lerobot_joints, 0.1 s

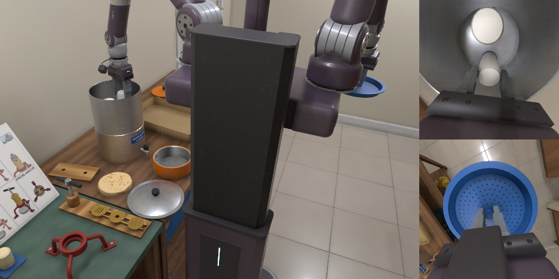R joints 13 20 37 97 1 12 -1, 463 -280 1122, 24 -5 -97, -22 -98 0, 21. L joints 72 43 35 81 1 21 -90, 188 569 1013, 0 -1 -100, 29 96 -1, 49. Torso joints 938. Base. Camera -798 -176 1579, 79 29 -54, 37 -93 3
{"right_j1.pos": 13.1, "right_j2.pos": 20.2, "right_j3.pos": 37.0, "right_j4.pos": 96.8, "right_j5.pos": 0.8, "right_j6.pos": 11.9, "right_j7.pos": -1.3, "right_grip.pos": 22, "left_j1.pos": 71.8, "left_j2.pos": 42.7, "left_j3.pos": 35.1, "left_j4.pos": 81.1, "left_j5.pos": 0.9, "left_j6.pos": 21.3, "left_j7.pos": -89.5, "left_grip.pos": 52, "t1.pos": 937.5, "forward.pos": 0.0, "left.pos": 0.0, "turn_left.pos": 0.0}

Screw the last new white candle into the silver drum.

{"right_j1.pos": 13.1, "right_j2.pos": 20.0, "right_j3.pos": 37.0, "right_j4.pos": 97.0, "right_j5.pos": 0.9, "right_j6.pos": 11.8, "right_j7.pos": -1.4, "right_grip.pos": 17, "left_j1.pos": 71.8, "left_j2.pos": 42.4, "left_j3.pos": 35.4, "left_j4.pos": 81.5, "left_j5.pos": 0.2, "left_j6.pos": 20.4, "left_j7.pos": -115.8, "left_grip.pos": 43, "t1.pos": 937.6, "forward.pos": 0.0, "left.pos": 0.0, "turn_left.pos": 0.0}
